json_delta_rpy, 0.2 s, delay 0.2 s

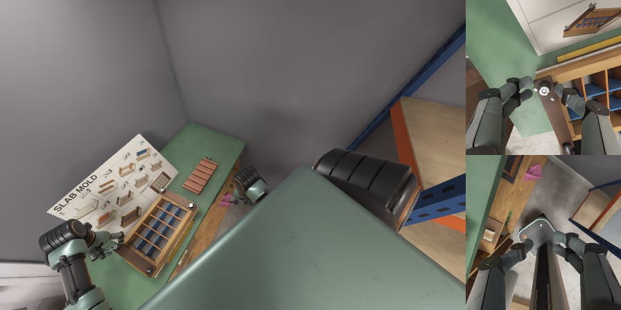R 277 -242 981, 0 0 -100, -53 -85 0, 30, tips 0 -24 145, 12 23 146, -12 23 146. L 478 280 955, 0 1 -100, 5 -100 -1, 34, tips 0 26 146, 12 -25 146, -12 -25 147. Base. Camera 109 -46 1686, 46 -38 -80, -63 -77 0

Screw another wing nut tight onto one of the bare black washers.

{"left": {"position": {"x": 0.4, "y": -0.5, "z": 0.0}, "rotation": {"roll": -0.3, "pitch": -0.3, "yaw": -5.9}, "grip": 0.14, "thumb": {"thumb_x": 0.0, "thumb_y": -2.9, "thumb_z": 0.0}, "index": {"index_x": 0.0, "index_y": 3.5, "index_z": 0.0}, "middle": {"middle_x": 0.0, "middle_y": 3.6, "middle_z": 0.0}}}
